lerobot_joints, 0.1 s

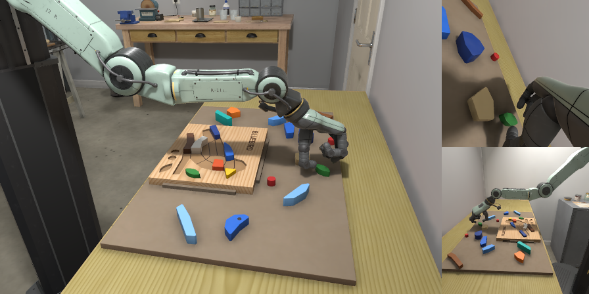R joints -41 38 54 4 -49 -33, 650 505 38, 29 -9 -95, 39 92 4, 26, tips 22 25 129, 22 87 130, 8 52 90, -13 48 80. Torso joints 730. Base. Camera 1062 -184 509, -68 57 -47, 66 75 -4
{"j1.pos": -40.7, "j2.pos": 37.8, "j3.pos": 53.6, "j4.pos": 4.4, "j5.pos": -49.2, "j6.pos": -33.4, "grip.pos": 23, "thumb_x.pos": 21.8, "thumb_y.pos": 24.8, "thumb_z.pos": 128.8, "index_x.pos": 22.2, "index_y.pos": 87.3, "index_z.pos": 130.2, "middle_x.pos": 8.1, "middle_y.pos": 52.5, "middle_z.pos": 89.5, "ring_x.pos": -13.4, "ring_y.pos": 48.4, "ring_z.pos": 79.7, "t1.pos": 729.5, "forward.pos": 0.0, "left.pos": 0.0, "turn_left.pos": 0.0}

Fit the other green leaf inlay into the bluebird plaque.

{"j1.pos": -40.6, "j2.pos": 38.0, "j3.pos": 51.6, "j4.pos": 4.9, "j5.pos": -47.3, "j6.pos": -34.2, "grip.pos": 18, "thumb_x.pos": 21.8, "thumb_y.pos": 27.5, "thumb_z.pos": 128.3, "index_x.pos": 22.2, "index_y.pos": 85.1, "index_z.pos": 129.7, "middle_x.pos": 8.2, "middle_y.pos": 52.5, "middle_z.pos": 89.6, "ring_x.pos": -13.4, "ring_y.pos": 48.4, "ring_z.pos": 79.1, "t1.pos": 729.5, "forward.pos": 0.1, "left.pos": 0.0, "turn_left.pos": 0.0}
